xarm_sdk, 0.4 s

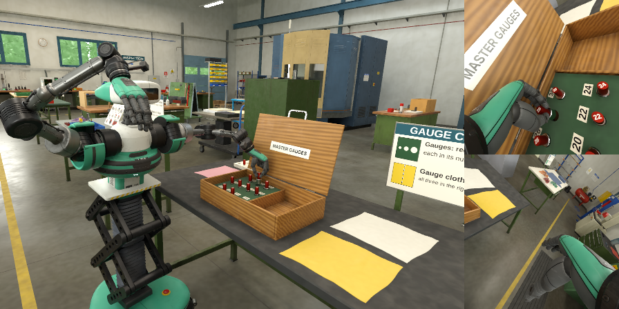R 470 -210 441, 0 0 -100, 100 0 0, 96, tips 15 -12 123, 21 106 124, 4 106 125, -13 107 122, -28 104 102. L 429 477 114, 0 0 -100, -78 -63 0, 8, tips 15 -33 124, 24 -53 124, 5 -58 125, -11 -43 56, -22 -42 51. Base. Camera 1242 -667 573, -64 73 -25, 75 66 3
right.set_servo_cartesian([469.8, -210.0, 441.1, -179.9, 0.0, 90.0])
right.set_gripper_position(850)
right.move_thumb(14.9, -12.0, 123.1)
right.move_index(21.1, 105.6, 124.2)
right.move_middle(3.9, 106.3, 125.3)
right.move_ring(-12.6, 106.7, 121.6)
right.move_little(-28.2, 104.4, 102.2)
left.set_servo_cartesian([429.3, 477.2, 113.5, 180.0, -0.3, -51.2])
left.set_gripper_position(69)
left.move_thumb(14.8, -32.8, 123.6)
left.move_index(23.8, -52.8, 124.1)
left.move_middle(5.0, -58.4, 124.9)
left.move_ring(-10.5, -43.1, 55.7)
left.move_little(-22.1, -41.8, 50.9)
base.move(0.0, 0.0, 0.0)

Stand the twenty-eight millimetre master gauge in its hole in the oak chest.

right.set_servo_cartesian([469.8, -210.2, 441.1, -180.0, 0.0, 90.0])
left.set_servo_cartesian([427.9, 473.3, 109.3, 181.6, 0.4, -51.1])
left.set_gripper_position(0)
left.move_thumb(14.3, -46.8, 119.6)
left.move_index(22.8, -49.4, 122.7)
left.move_middle(5.1, -47.4, 119.3)
left.move_ring(-10.7, -43.3, 55.5)
left.move_little(-21.7, -41.8, 51.0)
base.move(-0.1, 0.0, 0.0)
